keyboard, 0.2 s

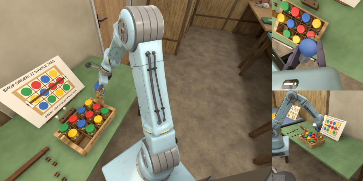R -223 504 512, -55 83 -11, -21 -1 98, 47. Base. Camera 751, 0 75 67, 100 0 0

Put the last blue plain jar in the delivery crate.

> a17 f3 s45 q8 x10
